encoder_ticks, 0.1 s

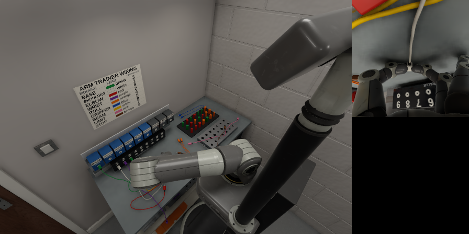R joints -64 78 -39 122 -10 -32 24, 532 90 6, 48 -15 -86, 48 87 11, 6, tips 0 -18 155, 30 118 162, 0 12 159, -30 106 172. Torso joints 966. Base. Camera -52 457 1084, 55 -50 -67, -68 -73 -2
1319,2940,1605,3440,1929,1682,2319,6,0,-18,155,30,118,162,0,12,159,-30,106,172,966,0,0,2048

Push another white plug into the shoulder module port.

1316,2939,1604,3437,1919,1702,2314,0,0,-3,148,30,110,168,0,-15,142,-30,108,170,965,0,0,2048
